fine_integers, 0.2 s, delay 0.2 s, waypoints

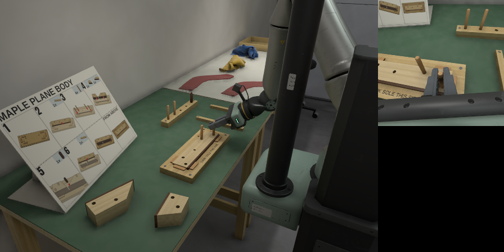R 202 437 870, -22 81 -54, 97 26 0, 8. Camera -656 66 1365, 77 42 -47, 48 -88 1
20234,43744,86975,-13649,-17779,-7433,833

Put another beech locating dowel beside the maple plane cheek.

20251,43741,87071,-13679,-17802,-7419,3032
